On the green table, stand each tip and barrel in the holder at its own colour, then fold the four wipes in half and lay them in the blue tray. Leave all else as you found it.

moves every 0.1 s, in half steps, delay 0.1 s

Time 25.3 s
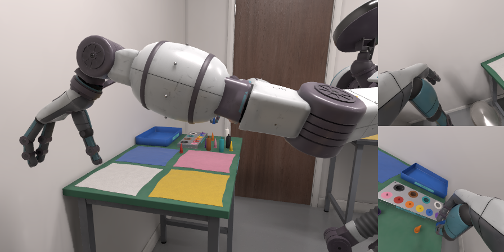C512 R543572634500600499409501542007t522542653i530570654m506568655e675543649 L432548390500600500600500495119t521513652i530370654m506370654e567520367

R428510495i500496499
R443524497
R463532500
R481536499501498502500
R494538502t499505498i499497499m501497499
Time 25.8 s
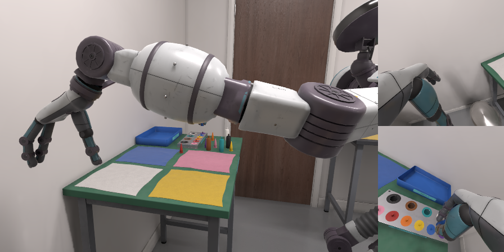C512 R524576632501600500409501542006t522543653i530570654m505567654e658548644 L432548390500600500600500495119t521513652i530370654m506370654e567520367

R498536501t499504499i499498500
R500532500
R499524498
R500514500i500498499m500498499
hold
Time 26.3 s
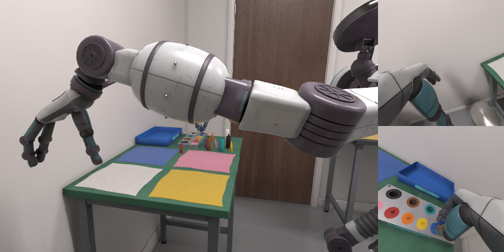C512 R523585632500600500409500541007t521542653i529570655m506567655e659551643 L432548390500600500600500495119t521513652i530370654m506370654e567520367

hold
hold
R501504498500502500500
R501508498
R501510498
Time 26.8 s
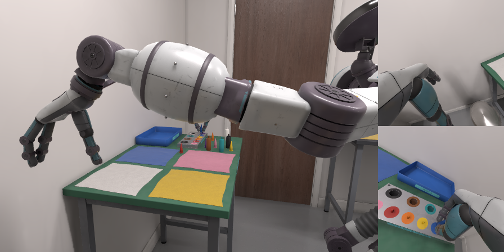C512 R523586632500600500409500541007t521542653i529570654m506568655e659552643 L433548390500600500600500495119t521513652i530370654m506370654e567520367

R502510499
R500510500
R500512500
R500512500e501496502
R500510500
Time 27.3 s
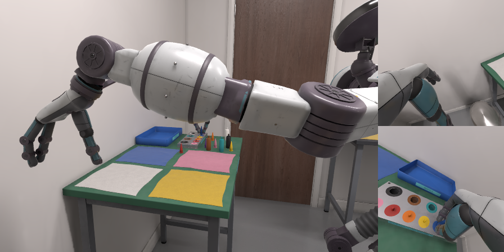C512 R524588632500600500409500542007t521542653i529570654m506568655e660553643 L433548390500600500600500495119t521513652i530370654m506370654e567520367

R500508500
R500510500
R500506500
Rt500506498
Ri500497499m500497499
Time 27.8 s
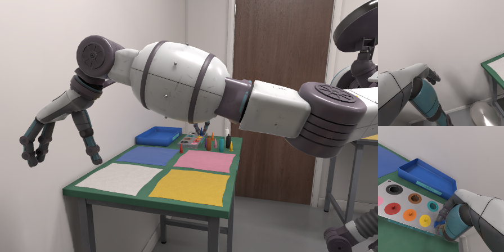C512 R523590632500600500409500541006t521542653i529570654m506568655e660552643 L433548390500600500600500495119t521513652i530370654m506370654e567520367

Rt500507498
Rt500505499i500498499
Rt500502500i500499500m500499500
Rt500499500i500501500m500501500
hold
Rt500499500i500501500m500501500
Rt500499500i500502500m500502500
Rt500497500i500504500m500504500
Rt500493500i500508500m501510500
Rm500510500
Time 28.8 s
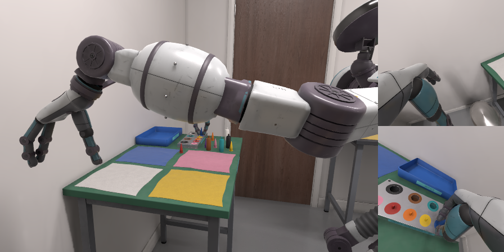C512 R523591632500600500409500541011t521540653i530573654m505570655e660552643 L432548390500600500600500495119t521513652i530370654m506370654e567520367

Rt500497500
Ri500502500
Rt500501500
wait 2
R500494500
R500486500
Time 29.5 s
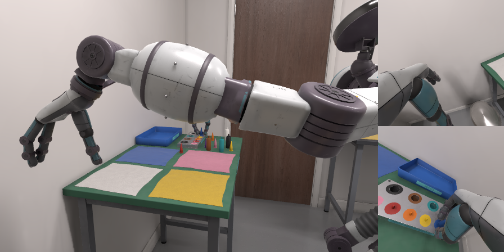C512 R523591632500600500409500541025t521535653i530580654m505580655e660552643 L433548390500600500600500495119t521513652i530370654m506370654e567520367

R500474500
R500466500
R500460500
R500458500
R500456500
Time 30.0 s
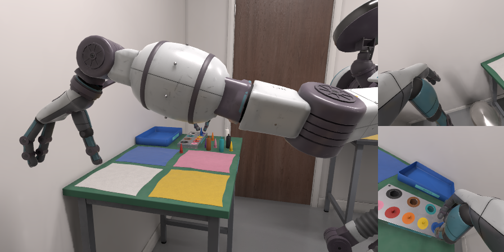C512 R523585632500600500409500541025t521535653i530580654m505580655e659550644 L433548390500600500600500495119t521513652i530370654m506370654e567520367

R502456499499500498500
R511458493499504498500
R519462486500508500500
R535474478502514499500
R548488472501522498500e524488510
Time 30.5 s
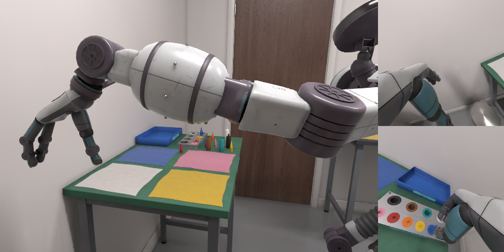C512 R526572631500600500410500544025t521535653i530580654m505580655e659547644 L432548390500600500600500495119t521513652i530370654m506370654e567520367

R552498471499526498500
R548504472499524498500
R541516476499518498500
R532524479499512498500
R519532486499506498500
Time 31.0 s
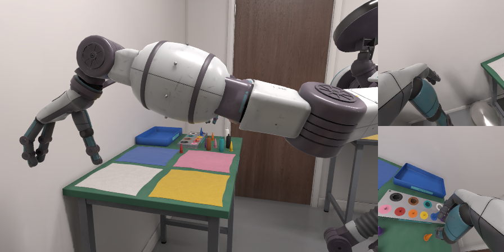C512 R538572623500600500421500561025t521535653i530580654m505580655e665546646 L433548390500600500600500495119t521513652i530370654m506370654e567520367

R509534495
R502528499
R500520500
R500510500
hold
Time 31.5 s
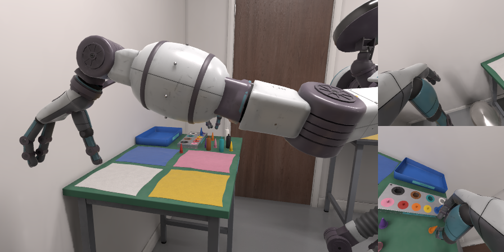C512 R541579622500600500423500563025t521535653i530580654m505580655e667548646 L433548390500600500600500495119t521513652i530370654m506370654e567520367

hold
R498504501
R499512502
R499520502
R499524502
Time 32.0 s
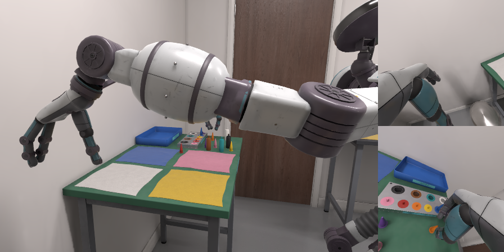C512 R541581622500600500422500563025t521535653i530580654m505580655e667549646 L433548390500600500600500495119t521513652i530370654m506370654e567520367

R498526501501502502500
R498526501
R500526500e504500501
R500524500
R501524502
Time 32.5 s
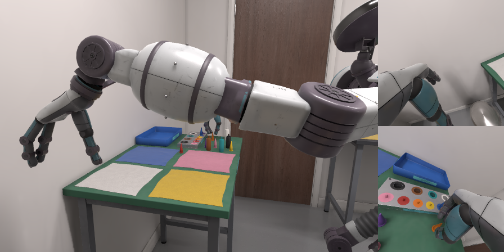C512 R540588622500600500423500564025t521535653i530580654m505580655e668551646 L432548390500600500600500495119t521513652i530370654m506370654e567520367

R500524500
R500524500
R500524500
R500520500
R500514500
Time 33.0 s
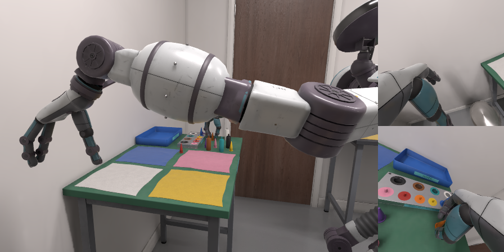C512 R540595622500600500423500564025t521535653i530580654m505580655e669552646 L432548390500600500600500495119t521513652i530370654m506370654e567520367

hold
hold
hold
Rt500503500i500497500m500496499
Rt500505500i500496500m500494499
Ri500496500m500495500
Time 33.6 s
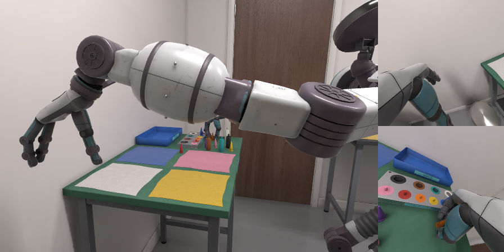C512 R540596622500600500423500564024t521536653i530580654m505580655e670553646 L433548390500600500600500495119t521513652i530370654m506370654e567520367

Rt500504500i500496500m500496500
Rt500504500i500496500m500496500
Ri500496500m500495500
Rt500504500i500495500m500495500
Rt500504500i500495500m500495500
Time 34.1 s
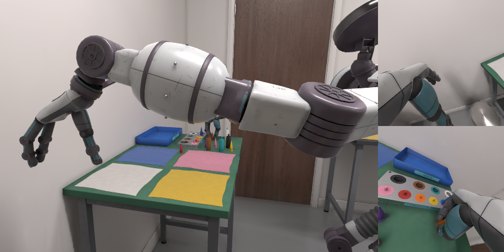C512 R540596622500600500423500564009t521542653i530573655m505571654e670553646 L433548390500600500600500495119t521513652i530370654m506370654e567520367

Rt500499500i500501500m500498500
Rt500503499i500498499
Rt501507498i500496498m501499499
Rt501506498i500497499m501500499
Ri500496499m500499499
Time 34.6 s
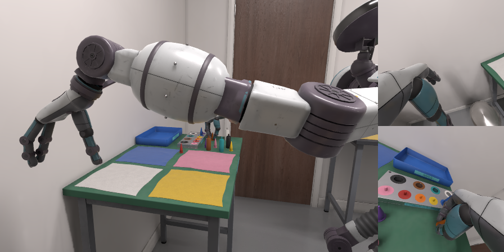C512 R540596622500600500423500564007t521543653i530571655m505569655e670553646 L433548390500600500600500495119t521513652i530370654m506370654e567520367

Rt500505499m500498499
hold
hold
Rt501506498
R500496500
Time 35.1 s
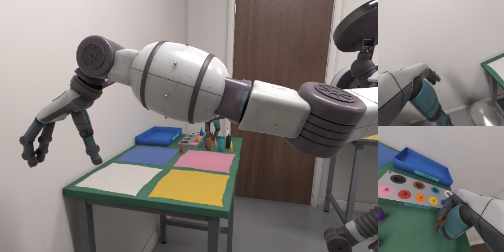C512 R540596622500600500423500564007t521543653i530571655m506569654e670553646 L433548390500600500600500495119t521513652i530370654m506370654e567520367

R500490500
R500480500
R500468500
R500460500
R500456500
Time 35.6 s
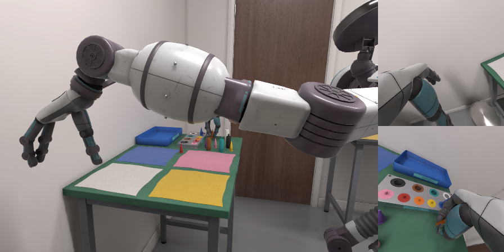C512 R540590622499600500423499564006t522544653i530571655m506569654e669552646 L432548390500600500600500495119t521513652i530370654m506370654e567520367

R500456500499498498500t500507498
R500458500m500497499
R498456501i499495498e490480503
R500456500
R495456497t501507498
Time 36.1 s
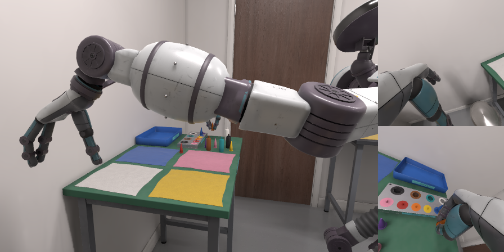C512 R540579622500600500423500563006t521544653i530571654m506569654e667548646 L432548390500600500600500495119t521513652i530370654m506370654e567520367

R485458490500496500500
R468466480500492500500
R448482469500488500500
R436496464502486499500
R434500462502486499500
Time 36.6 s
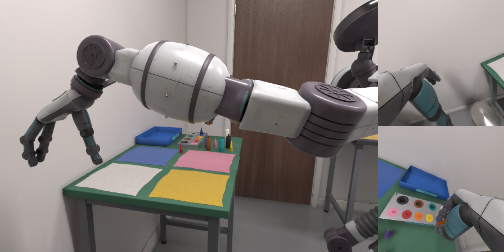C512 R532570617500600500418500558006t521544653i529571654m506569654e659547644 L433548390500600500600500495119t521513652i530370654m506370654e567520367

R438506463500486500500
R448512469498486501500e457506481
R463524477501490502500
R480530489501496502500
R493534496
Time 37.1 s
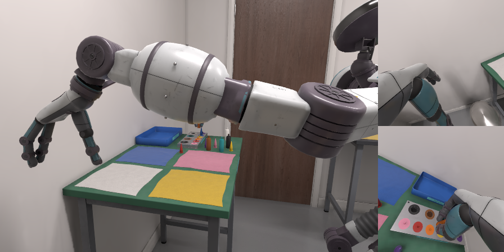C512 R519573609501600500413501549006t521544653i529571654m506569654e645550638 L432548390500600500600500495119t521513652i530370654m506370654e567520367

R500534500
R500536500
R500534500
R500530500
R500524500
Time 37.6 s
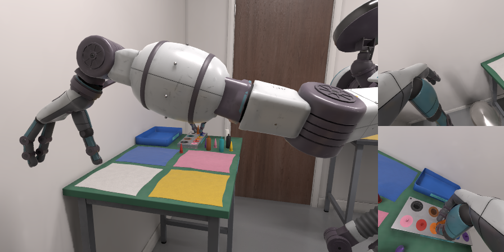C512 R518582609501600500413500548006t521544653i529571654m506569654e646554637 L433548390500600500600500495119t521513652i530370654m506370654e567520367

R500514500
hold
hold
hold
R500504500
R500506500
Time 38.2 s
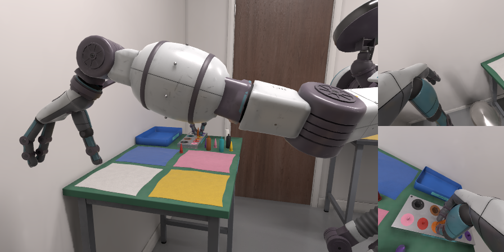C512 R518586609500600500413500548006t521544653i529571654m506569654e647555637 L433548390500600500600500495119t521513652i530370654m506370654e567520367

R500508500501500502500
R500510500
R502512499
R500512500
R500510500e502498501
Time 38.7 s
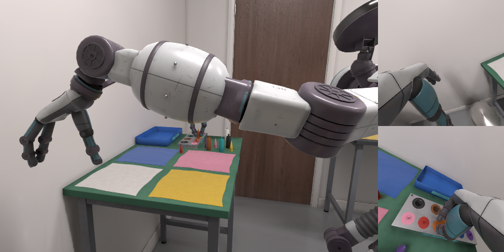C512 R518588609500600501413499548006t521544653i529571654m506569654e647556637 L433548390500600500600500495119t521513652i530370654m506370654e567520367

R500510500e503494503
R500508500e502500501
R500508500
hold
hold
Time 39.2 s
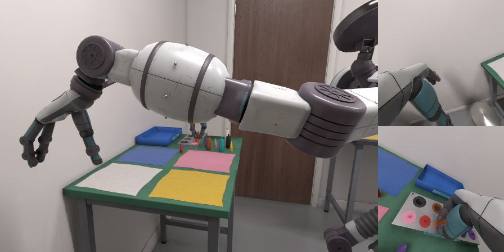C512 R518590609500600501412499548006t521544653i529571654m506569654e648557637 L433548390500600500600500495119t521513652i530370654m506370654e567520367

hold
Rt500503499i500498499m500499499
Rt499500500i500499500m500499500
Rt500499500i500501500m500501500
Rm500501500
Rt500499500i500501500m500502500
Rt500499500i500502500m500502500
Rt500495500i500506500m500506500
Rt500493500i500508500m500510500
Rt500495500i500506500m500508500
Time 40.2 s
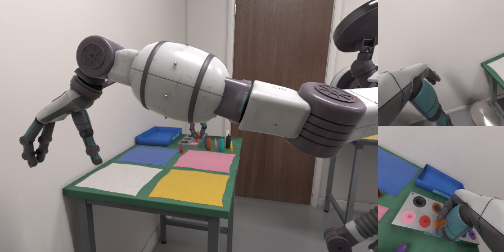C512 R518591609500600501413499548015t521539653i530576654m505574654e648557637 L432548390500600500600500495119t521513652i530370654m506370654e567520367

hold
hold
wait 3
R500494500t500496500i500504500m500504500
R500484500t500494500i500506500m500506500
R500472500
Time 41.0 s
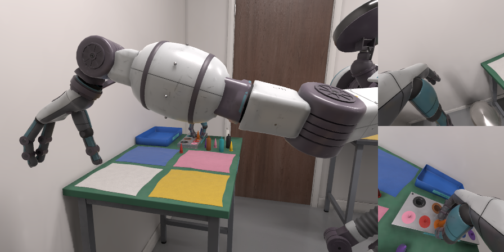C512 R518590609500600501413499548026t521535653i530581654m505581654e648556637 L432548390500600500600500495119t521513652i530370654m506370654e567520367

R500466500
R500460500498500499500
R500458500
R500456500
R501458498
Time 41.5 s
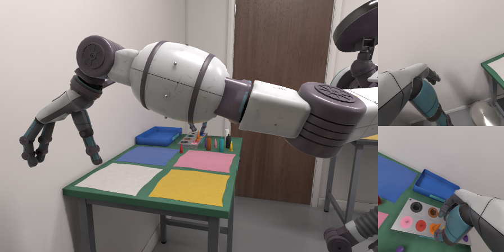C512 R518580609500600500413500549036t521530653i530586654m505586654e646553637 L432548390500600500600500495119t521513652i530370654m506370654e567520367

R504456491
R506456484e492480502
R507470479500490500500
R509486479500480500500
R510496475500474500500
